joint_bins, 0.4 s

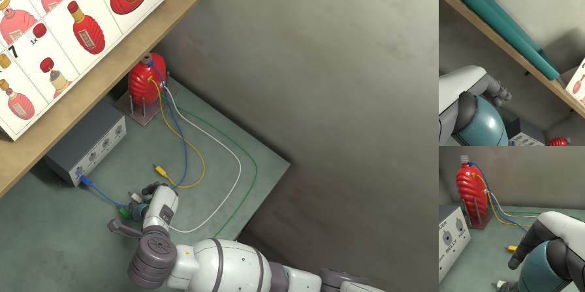R joints 9 16 -11 112 -33 -102 121, 568 -379 871, 54 -17 -83, -31 -95 0, 12, tips 21 35 153, 23 81 155, 9 54 93. L joints 27 30 -21 118 67 -52 63, 602 3 1155, -10 -96 -27, -99 7 11, 119, tips 21 13 152, 30 -130 154, 6 -130 154. Torso joints 568. Camera 385 -58 2073, 5 -40 -91, -92 -37 12

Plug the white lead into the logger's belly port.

118 127 129 128 126 135 133 26 128 128 128 128 128 128 128 128 128 128 128 128 128 128 128 128 255 128 128 128 128 128 128 128 128 128 128
